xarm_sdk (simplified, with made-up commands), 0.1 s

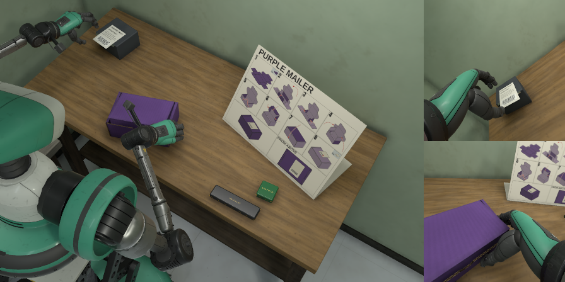R 472 -82 850, 28 36 -89, 76 -65 -2, 96, tips 15 -10 123, 21 104 125, 3 104 125, -13 105 122, -28 103 103. L 681 312 953, 48 -14 -86, -83 24 -50, 56, tips 15 -11 124, 23 -82 125, 6 -82 125, -10 -40 66, -21 -39 60. Base. Camera -225 -593 2103, 49 23 -84, 42 -91 0
right.set_servo_cartesian([471.9, -81.5, 849.8, -178.7, -27.3, 48.8])
right.set_gripper_position(850)
right.move_thumb(14.6, -9.9, 123.3)
right.move_index(21.1, 104.2, 124.8)
right.move_middle(3.5, 104.1, 125.4)
right.move_ring(-12.8, 105.2, 121.6)
right.move_little(-28.1, 103.0, 103.0)
left.set_servo_cartesian([681.4, 311.5, 952.6, -149.8, -0.3, -106.2])
left.set_gripper_position(494)
left.move_thumb(15.0, -11.3, 124.4)
left.move_index(23.3, -81.7, 125.3)
left.move_middle(6.4, -82.5, 125.4)
left.move_ring(-9.9, -40.2, 66.5)
left.move_little(-21.2, -39.2, 59.7)
base.move(0.0, 0.0, 0.0)

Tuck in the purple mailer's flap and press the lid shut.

right.set_servo_cartesian([485.6, -63.1, 850.0, -178.6, -27.2, 45.8])
right.move_thumb(14.9, -10.2, 123.3)
right.move_index(21.3, 104.2, 124.3)
right.move_middle(3.5, 103.7, 125.4)
right.move_ring(-12.7, 104.5, 121.4)
right.move_little(-28.0, 103.3, 103.4)
left.set_servo_cartesian([681.5, 311.5, 952.4, -149.8, -0.4, -106.2])
left.set_gripper_position(493)
left.move_thumb(15.3, -11.4, 124.8)
left.move_index(23.2, -81.9, 125.3)
left.move_middle(6.3, -82.7, 125.4)
left.move_ring(-9.9, -40.3, 66.8)
left.move_little(-20.4, -39.2, 59.3)
